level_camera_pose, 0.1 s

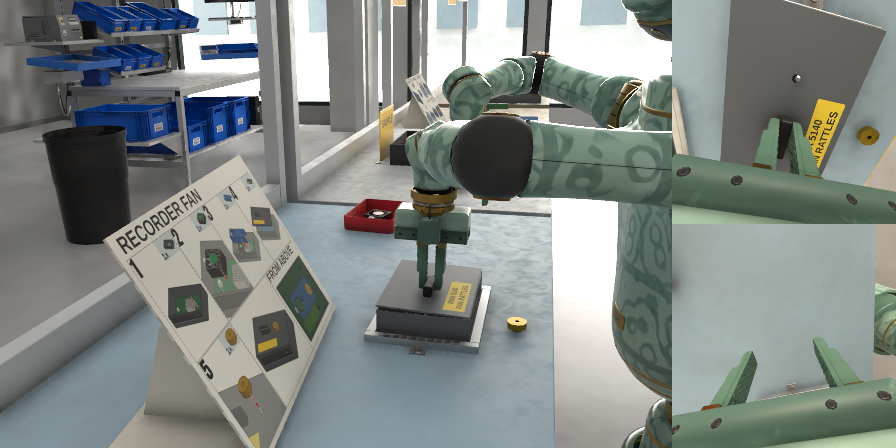R 243 346 1242, 1 100 0, 95 -1 -30, 68. L 139 403 961, -2 100 2, 96 2 -29, 13. Camera 1350, -1 30 95, 100 3 0
R561587561501600500595499470068 L535601490498600502596502471013

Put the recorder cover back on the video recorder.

L534600490500600501596500471000
